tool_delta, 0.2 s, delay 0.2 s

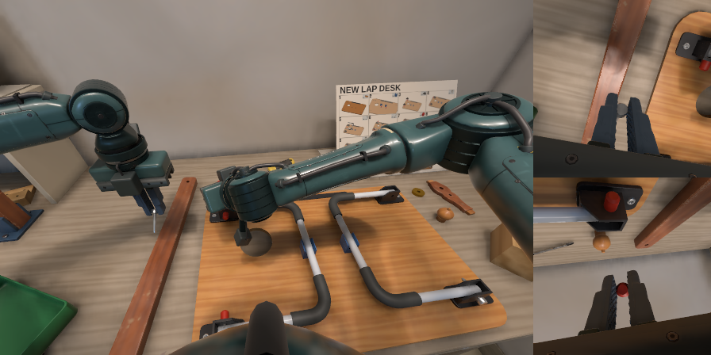R -105 334 360, -41 58 70, -86 0 -51, 13. L -227 320 284, 1 100 0, 99 -1 12, 12. Base. Head 0 40. Camera 460, 0 64 77, 100 0 0

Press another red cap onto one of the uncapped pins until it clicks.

R500500500500500500487 L500500500500500500488 B494435449
